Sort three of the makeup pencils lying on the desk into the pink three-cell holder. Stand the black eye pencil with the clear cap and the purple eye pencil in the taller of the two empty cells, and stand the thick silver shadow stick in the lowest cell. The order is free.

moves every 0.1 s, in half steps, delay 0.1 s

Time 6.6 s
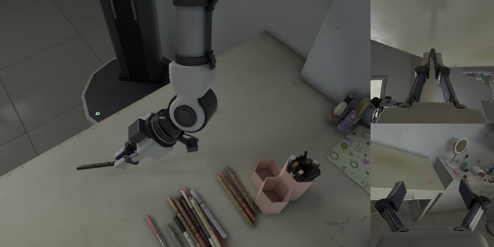C556 R331576359527507404414457473096e287506441 L459636317431572492511500401007e496531366

R502452500e507450489 L502452500e498460500
R502462502e508458481 L502462502e497468497
R502478502e509472479 L502478502
Re506488483
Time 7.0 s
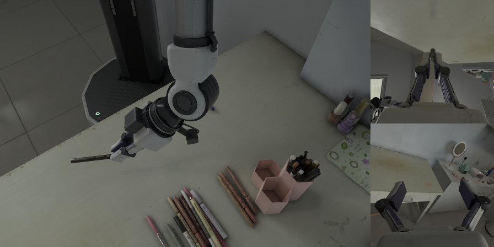C556 R331569358527507404414456473096e287498439 L459629317431572492511500401007e496524366

hold
R500498502 L500498502
hold
hold
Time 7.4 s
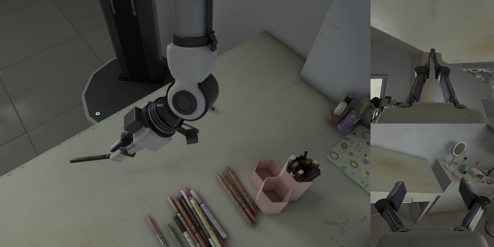C556 R331569358527507404414456473096e287498439 L459629317431572492511500401007e496524366

hold
hold
L508478502497502495500
L514458503495506487500
L524446501491514469500
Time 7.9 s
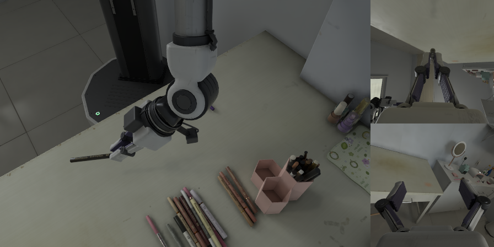C556 R331569358527507404414457473096e287498439 L459627317433573492510499401007e496520367

L533450501488524452500
L544454498486528442500
L553458493485530437500
L561462491485528439500
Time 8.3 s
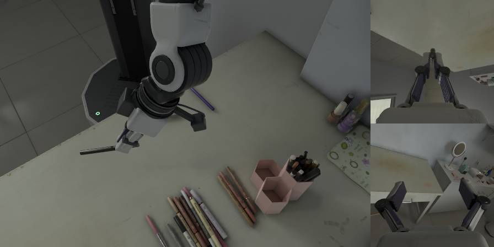C556 R331569358527507404414457473096e287498439 L466618317456590494494490401007e492505370

L566466490486528442500
L568470491488526446500
L570474491487526448500
L570476491487524450500
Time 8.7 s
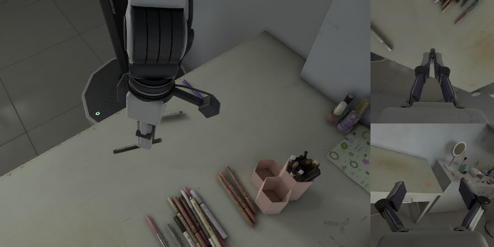C556 R331569358527507404414456473096e287498439 L478612315490599490471487405007e489498373

L568480491486522452500
L566482490488520454500
L566486490487520456500
L566488490489520457500
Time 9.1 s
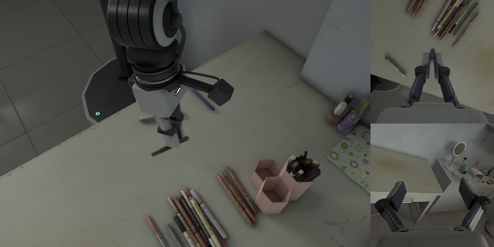C556 R331569358527507404414457473096e287498439 L491608313517597481454491412007e488495374

L565490492489520457500
L565490492488520454500
L563492492488522454500
L561494491487520456500
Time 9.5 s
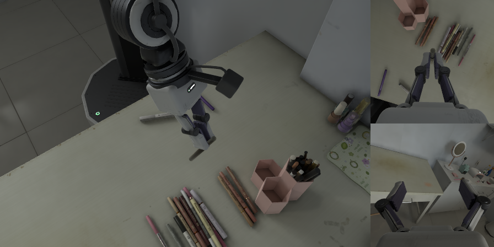C556 R331569358527507404414457473096e287498439 L503606311540587470441499419007e487496374

L559496491488518460500
L556498490491514469500
L549500493494510480500
L533502497496506489500
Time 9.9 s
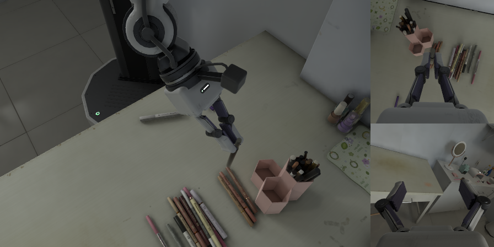C556 R331569358527507404414457473096e287498439 L513606309554574460433509426007e490499372

hold
hold
hold
hold
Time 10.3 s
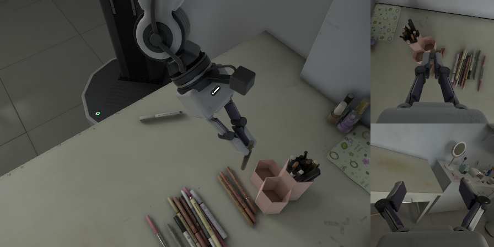C556 R331569358527507404414456473096e287498439 L516606308556571458432510427007e491500372

hold
L521498490
L540498476500498500500
L558502460
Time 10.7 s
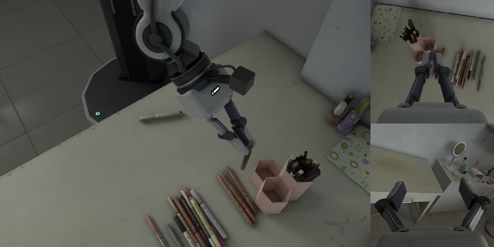C556 R331569358527507404414457473096e287498439 L518606307556571458432511427007e494501372

L566508453498500498500
L561524458498500498500
L546540467
L525556481
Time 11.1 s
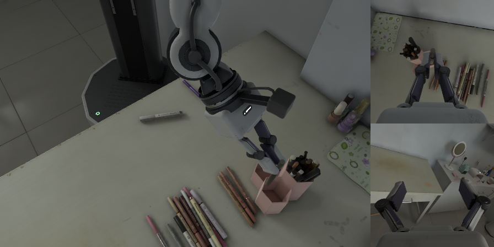C556 R331569358527507404414456473096e287498439 L529609298557571459433511426007e500510370

L510562492
L500562500
L498554502
L498544502
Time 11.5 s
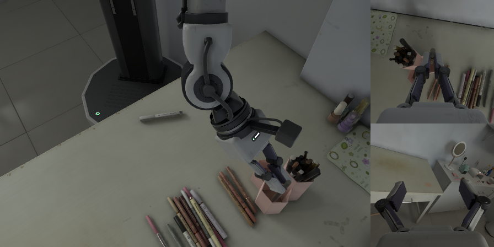C556 R331569358527507404414456473096e287498439 L531621296557571459433511426007e499521367

L500536502
L500526502
L500518502
L500508502
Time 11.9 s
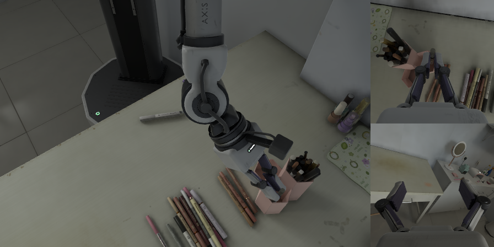C556 R331569358527507404414456473096e287498439 L531628296557571459433511426007e498526366

L501504504500500500511
L501500504
hold
hold
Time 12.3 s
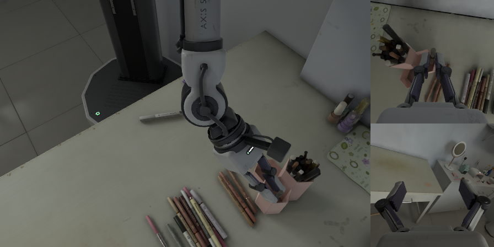C556 R331569358527507404414456473096e287498439 L531629296557571459433511426018e498527366

hold
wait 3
L499498504
hold
hold
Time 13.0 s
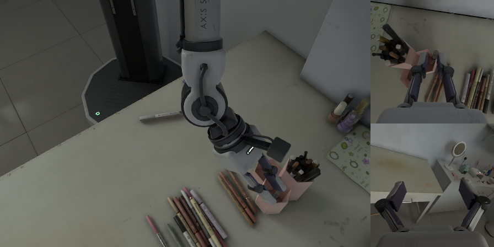C556 R331569358527507404414456473096e287498439 L531628296557571459433511426018e498526366

hold
L489482512
L479466522500504500500
L469454530510518492500
L468454534521532480500
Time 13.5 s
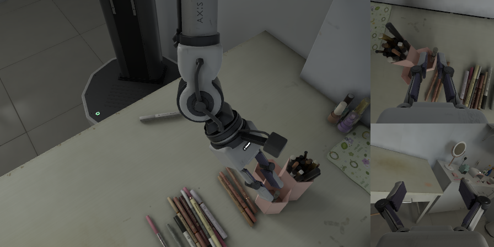C556 R331569358527507404414456473096e287498439 L528625298557571458432512428018e497519367

L472464533531546470500
L479474530537554465509
L483484529539560464500
L482486533539560464500
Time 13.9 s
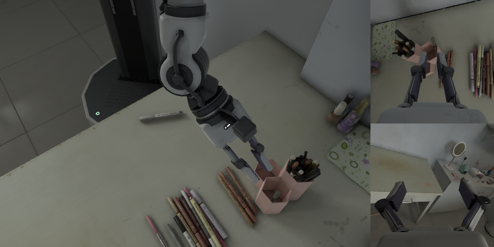C556 R331569358527507404414457473096e287498439 L523618304557569454418539457023e495512368

L483490539539560462500
L482490543537558461500
L481494549537558463500
L478496554539558464500
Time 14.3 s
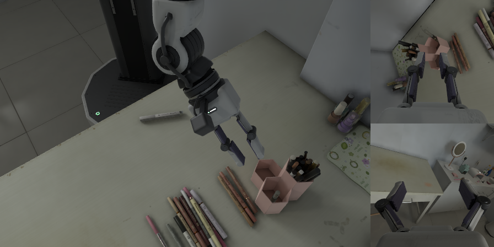C556 R331569358527507404414456473096e287498439 L519616311554567449424565504027e495507370

L476500562539558464500
L474504568539558464500
L475508574539558464500
L474510580539558464500
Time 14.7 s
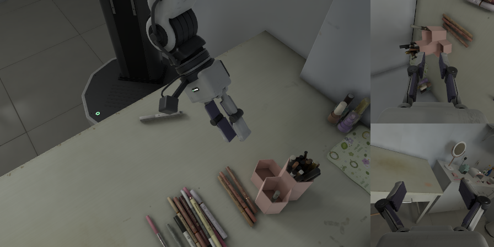C556 R331569358527507404414456473096e287498439 L514617323550568446452574548027e494503371

L472514586539560464500
L472516590537558463500
L470522596539558464500
L469524600539558464500
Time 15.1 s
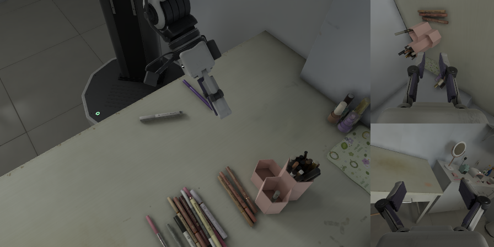C556 R331569358527507404414456473096e287498439 L508619340545570444495564577027e490503371

L469528600539560464500
L471530600539558464500
L474532597539558464500
L475532593537558463500
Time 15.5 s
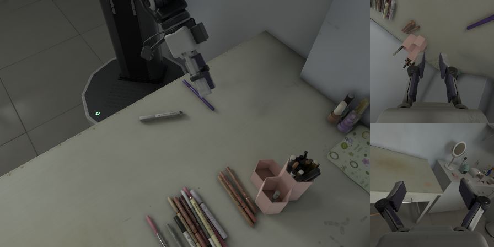C556 R331569358527507404414456473096e287498439 L502625359541574446541538583027e480510369

L477532585536554467500
L479532575531548470500
L484532560526538477500
L488532544518526484500
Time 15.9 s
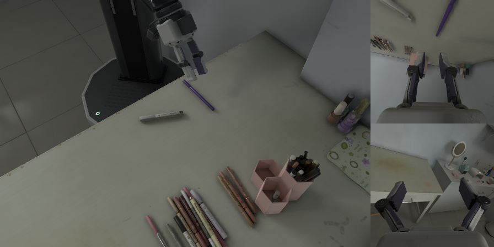C556 R331569358527507404414457473096e287498439 L497631375539577449573508568027e469521368

L494520525510514492500
hold
hold
L504500501
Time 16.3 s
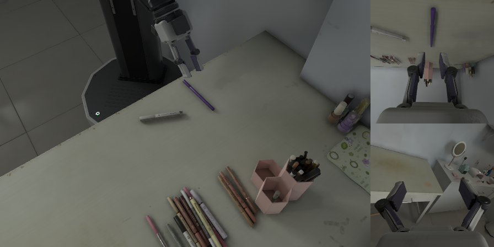C556 R331569358527507404414457473096e287498439 L496634379539578450579500561027e466525368

hold
L502512500
L500532502
L500550502
